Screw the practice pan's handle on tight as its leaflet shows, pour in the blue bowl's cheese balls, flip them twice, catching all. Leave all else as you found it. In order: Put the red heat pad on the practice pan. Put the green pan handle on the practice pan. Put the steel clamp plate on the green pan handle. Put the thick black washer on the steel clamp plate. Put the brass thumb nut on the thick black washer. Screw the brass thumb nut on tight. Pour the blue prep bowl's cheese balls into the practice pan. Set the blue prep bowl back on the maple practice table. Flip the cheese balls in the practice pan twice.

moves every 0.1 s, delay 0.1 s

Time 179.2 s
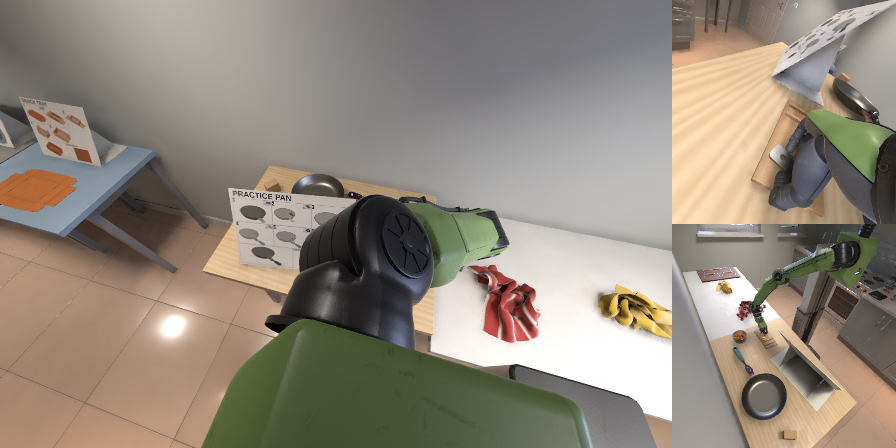C555 R570699340496600494404498529017t517524606i517568607m506543574r490541566e568595309 E426556

Rt500503501
Rt499498501i500495501
Ri500495501
Ri500498500
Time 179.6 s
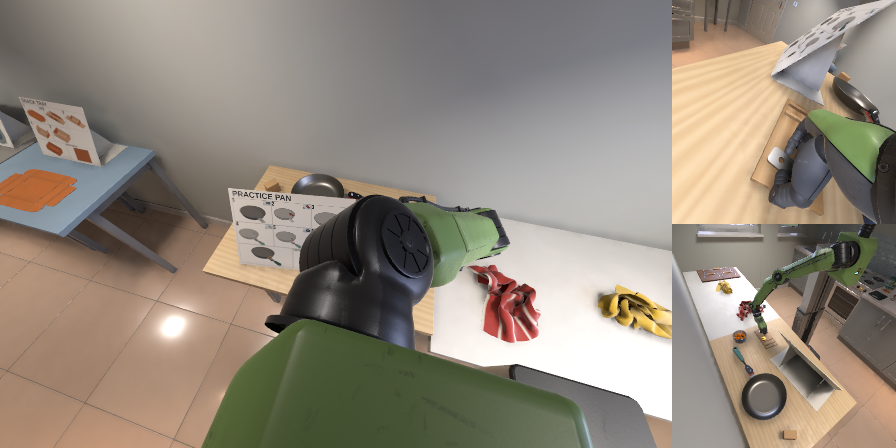C555 R570699340496600494404498529014t517524606i518563608m506543574r490541566e568594309 E426556

Rt499503500i500499499m500500499r500500499
Rt500507499i501498498m500500497r500500497
Rt500508499i501495498
Ri501494497m500500497r500500497
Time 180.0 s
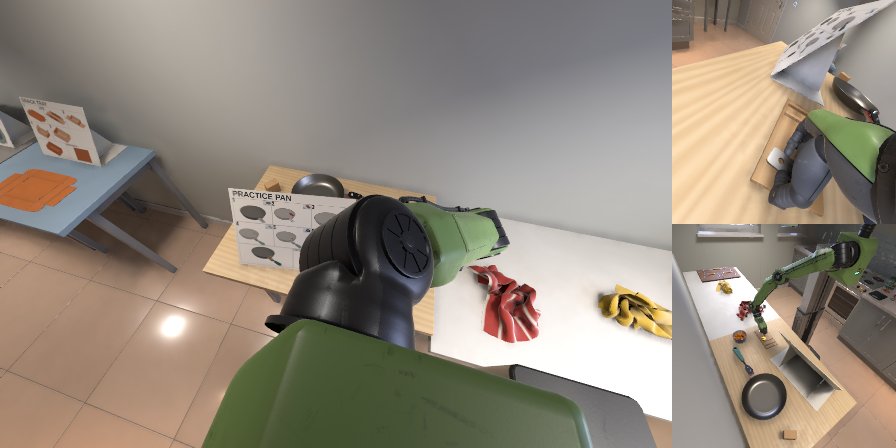C555 R570700340496600494404498529012t518526606i518564607m506543572r490541564e568594309 E426556

R497500500i501492497m500500497r500500497
R496499499499499501500m500500497
R497497499t500505498m500500497r500500497
R499495499498499501500
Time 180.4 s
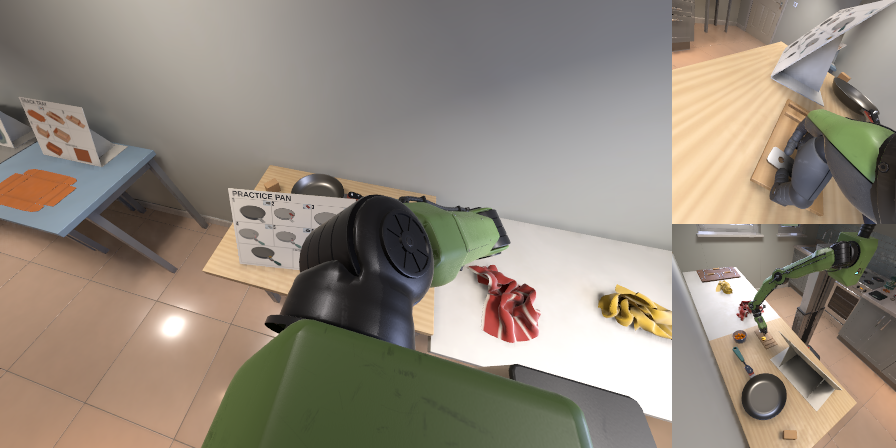C555 R570699339496600493404498528011t517527607i518564608m506543569r490541561e569594309 E426556

R500491500498499501500m500500497r500501497
R500489500498498502500
R499488500497498502500m500500497r500501498
R500486500496498502500
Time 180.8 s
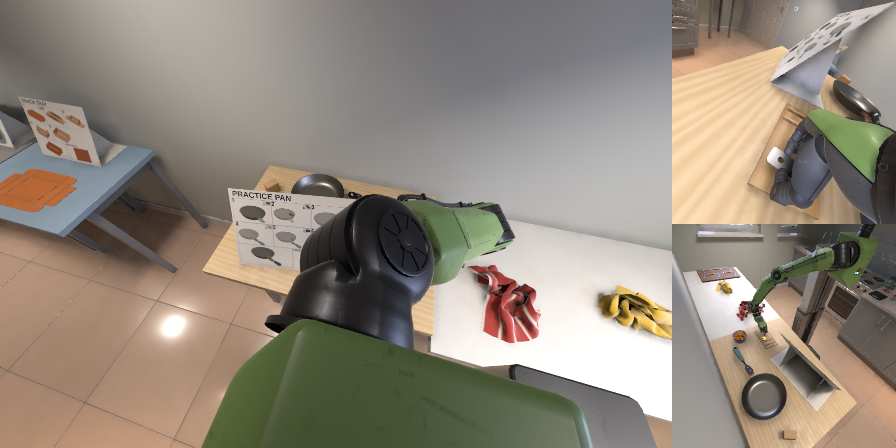C555 R570695339494599489404497526011t517527607i518564608m506543565r490542558e570591310 E426556

R500485500496497502500m500501498r500501498
R500485500496497502500
R499490500
hold
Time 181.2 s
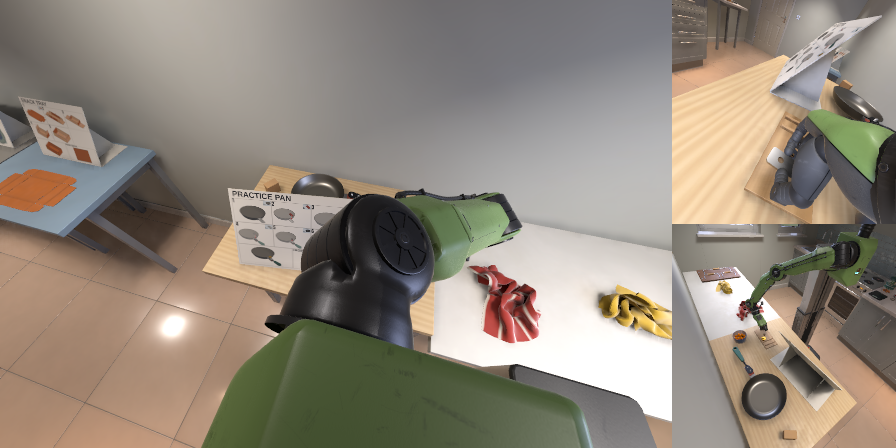C555 R570690339492598484403496523012t517527607i518564608m506544563r490543556e571586313 E426556

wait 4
R500499499
hold
hold
hold
R498499504499501499500
R495498508498502499500
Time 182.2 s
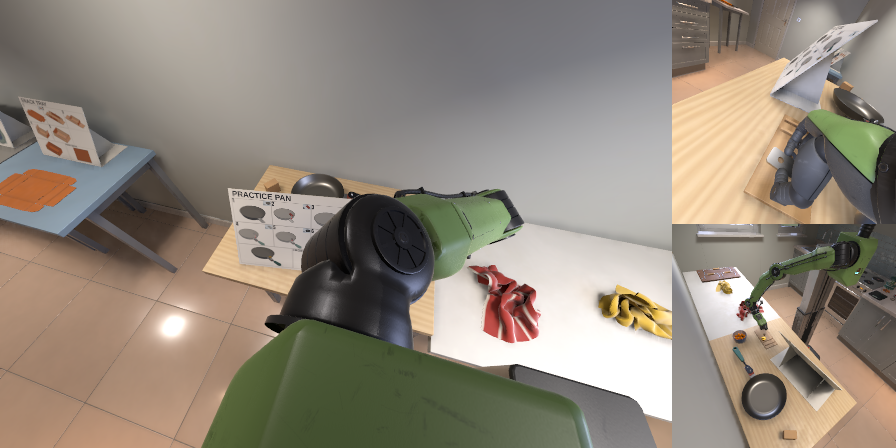C555 R569689339492598483403496523012t517527607i518564608m506544563r490543556e571586313 E426556

R492497513497503499500
R489497517497505500500
R485496525496507499500
R482494532495510498500
